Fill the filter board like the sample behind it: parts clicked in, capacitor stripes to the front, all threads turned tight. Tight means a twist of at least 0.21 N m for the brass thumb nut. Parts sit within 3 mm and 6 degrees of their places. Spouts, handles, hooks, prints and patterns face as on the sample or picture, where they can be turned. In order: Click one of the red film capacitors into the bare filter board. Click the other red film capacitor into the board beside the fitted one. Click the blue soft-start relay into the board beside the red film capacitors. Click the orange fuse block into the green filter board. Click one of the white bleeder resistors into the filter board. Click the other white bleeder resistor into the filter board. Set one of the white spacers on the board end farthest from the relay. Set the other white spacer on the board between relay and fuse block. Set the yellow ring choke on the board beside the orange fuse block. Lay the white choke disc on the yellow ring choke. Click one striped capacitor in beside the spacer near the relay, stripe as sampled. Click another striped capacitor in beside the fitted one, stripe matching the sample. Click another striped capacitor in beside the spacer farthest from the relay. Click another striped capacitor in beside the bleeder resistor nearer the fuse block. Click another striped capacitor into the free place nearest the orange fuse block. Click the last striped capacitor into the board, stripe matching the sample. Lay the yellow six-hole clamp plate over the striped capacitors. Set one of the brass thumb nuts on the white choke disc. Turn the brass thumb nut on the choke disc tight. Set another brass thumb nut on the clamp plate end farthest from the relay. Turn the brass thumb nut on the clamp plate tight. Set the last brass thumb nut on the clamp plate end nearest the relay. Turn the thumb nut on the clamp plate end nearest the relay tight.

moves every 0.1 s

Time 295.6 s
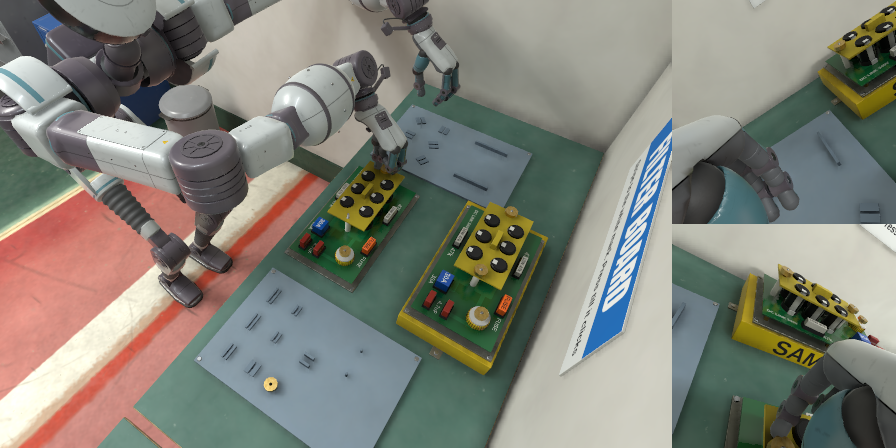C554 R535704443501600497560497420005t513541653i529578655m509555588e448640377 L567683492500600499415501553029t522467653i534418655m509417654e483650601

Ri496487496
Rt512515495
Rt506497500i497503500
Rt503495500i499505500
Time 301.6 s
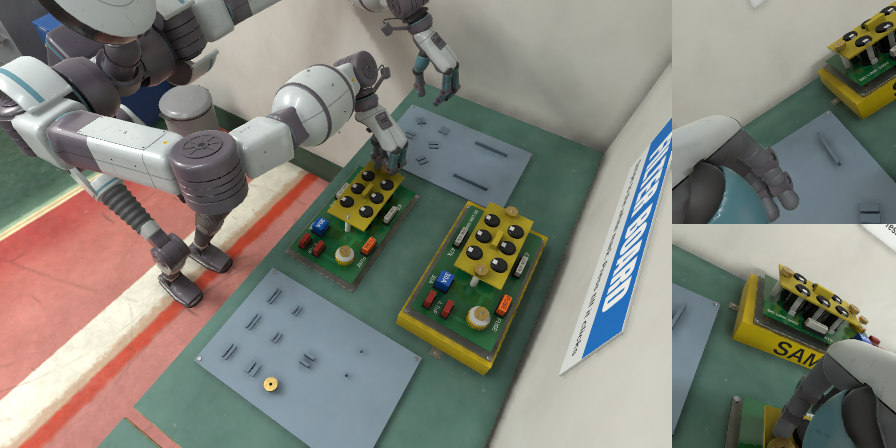C554 R536704443501600497561497421005t512541652i526579654m509555588e448640376 L567684492500600499415501553029t522467653i534418655m509417654e483650601

Rt511511498i499489497
Rt508502500i499498499
Rt508495501i499505500
Rt508494501i499505500
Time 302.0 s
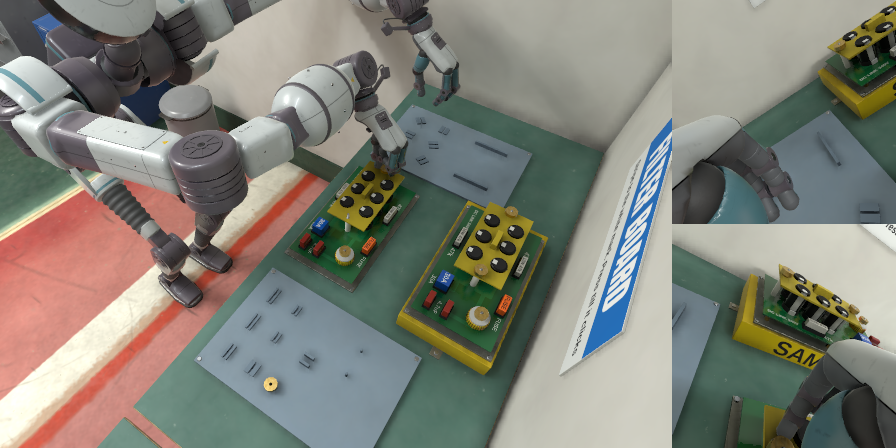C554 R535704443501600497561497420010t516539652i524582654m509555588e448640376 L567683492500600499415501553029t522467653i534418655m509417654e483650601

hold
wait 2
Rt499500500
Rt500499500i499499500m500500502
Rt500498500m500500503
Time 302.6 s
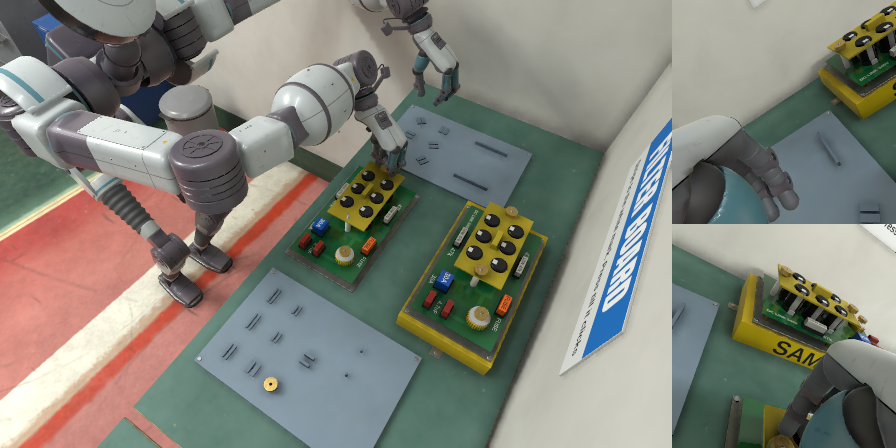C554 R535704444501600497560497420015t521535653i523584654m509555589e448640377 L567683492500600499415501553029t522467653i534418655m509417654e483650601

Rt501498501
R500501499t501501501m500500503
R501501498t500503500i500496500
Rt500504500
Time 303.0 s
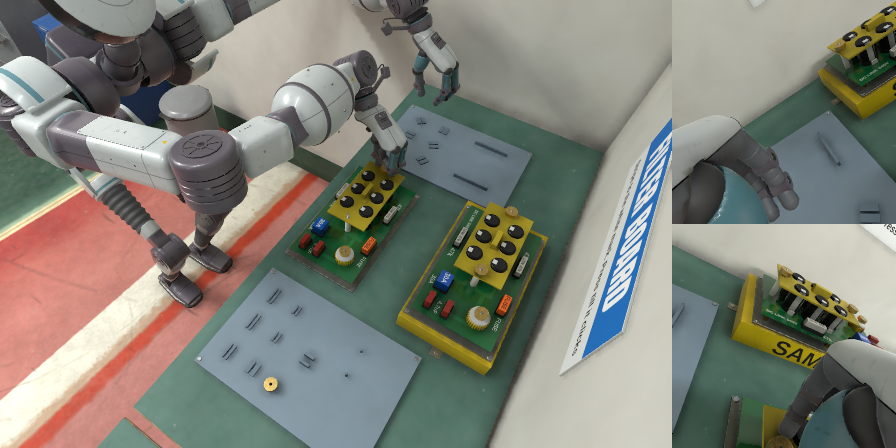C554 R535704443501600497560497420014t521535653i523583655m509555593e448640376 L567683492500600499415501553029t522467653i534418655m509417654e483650601

Rt500505500i500496500
R500501499499502500500t500502500i500498500
R500501499499508500500t501511497i501490497m500500497
R501502500500513500500t502519494i503482494m500499496
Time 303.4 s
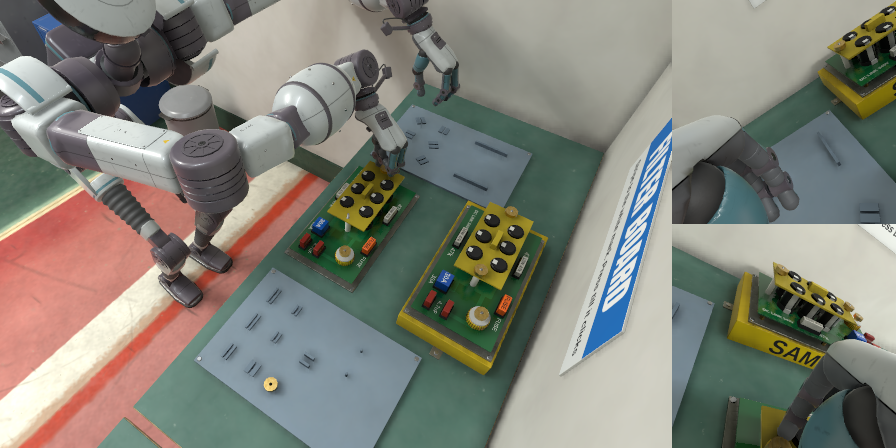C554 R535704443501600497556497417011t521536654i523580655m509555592e448640378 L567683492500600499415501553029t522467653i534418655m509417654e483650601

R501501500500515500500t502523492i503479493
R501501500499516500500m500500496e507501516
R501501500499516500500t504523493i503480494m500500496
R500500500499516500500m500500496
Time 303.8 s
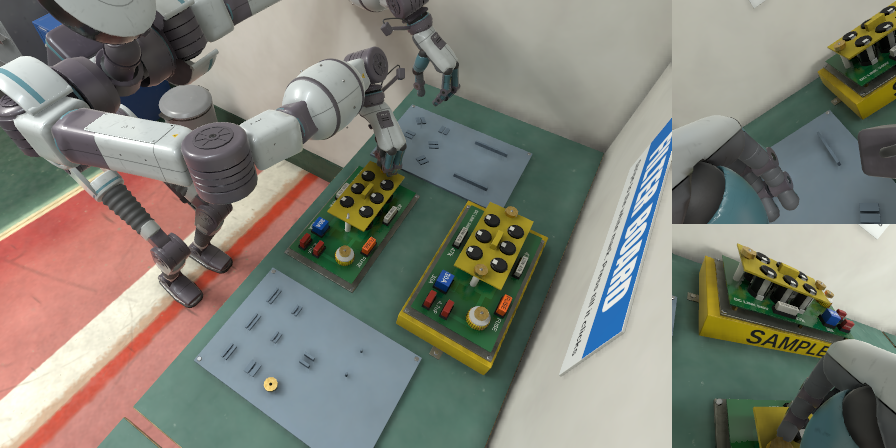C554 R536704443500600496535497407009t518537652i523578654m509554587e451641384 L567683492500600499415501553029t522467653i534418655m509417654e483650601

R500500500500516500500t506523493m500500496
R500500500500516500500
R500500500499516500500t508523493m500500496e506502516
R500500500499517500500e506494519
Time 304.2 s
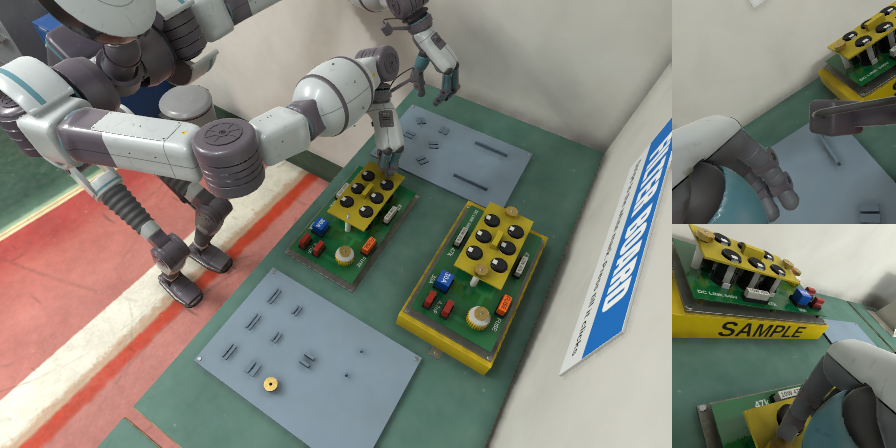C554 R536704443500600497515497401008t517538652i524577654m509554583e454644390 L567683492500600499415501553029t522467653i534418655m509417654e483650601

R500500500500517500500t510523493i503482494m500501497e505488519
R500500500500516500500e504485519
R501499500500516500500e503485519
R501499500500515500500t512523493m500501499e504490518
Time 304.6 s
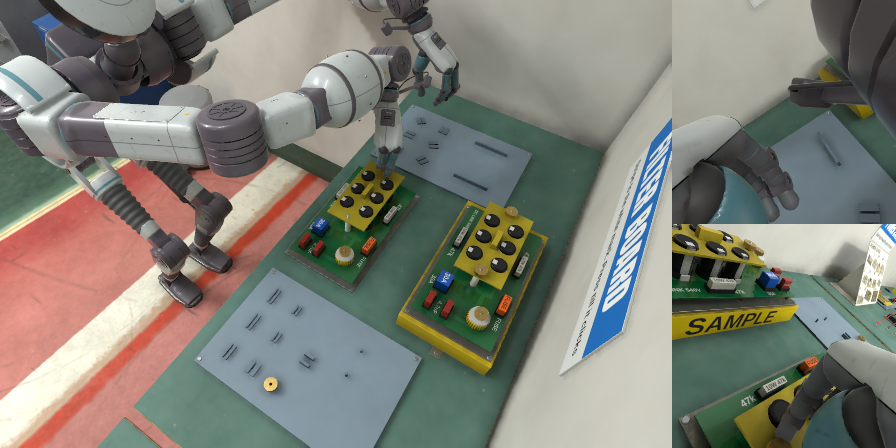C554 R536704443499600497488496401008t515538652i524577654m509555580e455638398 L567683492500600499415501553029t522467653i534418655m509417654e483649601

R500500500500511500500e502493512
R500499500500507500500
R500500500500506500500t513523493i502482494e502497508
R500500500500506501500
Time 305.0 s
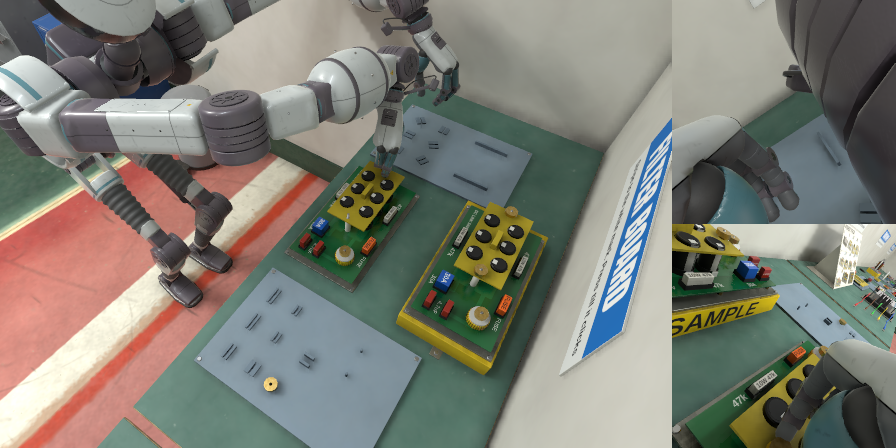C554 R535704443498600497475496403008t516538652i524577654m509556579e456636402 L567683492500600499415501553029t522467653i534418655m509417654e483649601

R501500500500506500500e501495507
R501500500500506500500
R500499500500506500500t513523493e502498507
R500500500500506500500e501496507 Le500498499
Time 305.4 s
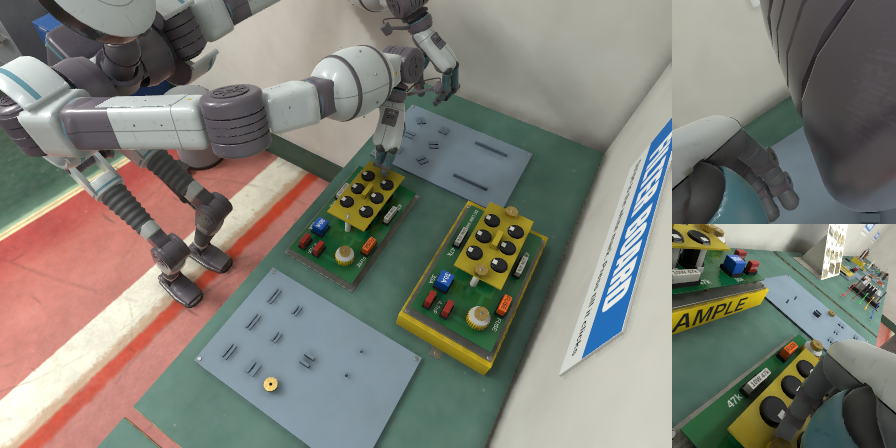C554 R536704443498600497468496405009t517538652i524577654m509556579e456635405 L567683492500600499415501553029t522467653i534418655m509417654e483649601

R500500500500506500500
R500499500500506500500e501499506
R501500499500506500500e500495507
R501500499500508500500
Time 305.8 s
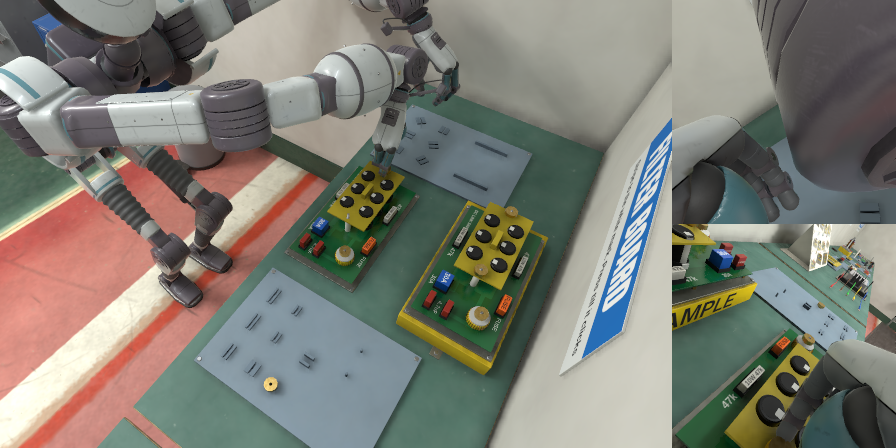C554 R535704443498600497460497408009t520538653i524578654m509556579e456633407 L567683492500600499415501553029t522467653i534418655m509417654e483649601

R501500499500512500500e502497513
R501500499500514500500e501493516
R501500499500511500500t512523493i502483494
R500500499500508500500e501499507
